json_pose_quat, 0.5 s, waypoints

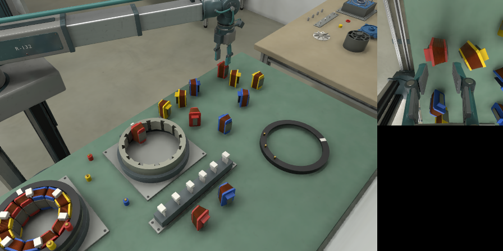R 425 773 99, 0 0 -100, 100 5 0, 41. Base. Camera 1066 -15 767, -51 47 -73, 69 73 -1
{"arm": {"position": [0.425, 0.773, 0.099], "rotation": [0.000, 0.688, 0.726, -0.001], "gripper": 0.041}, "base": [0.000, 0.000, 0.000]}

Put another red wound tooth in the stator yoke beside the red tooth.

{"arm": {"position": [0.423, 0.787, 0.091], "rotation": [0.000, 0.667, 0.745, -0.001]}}
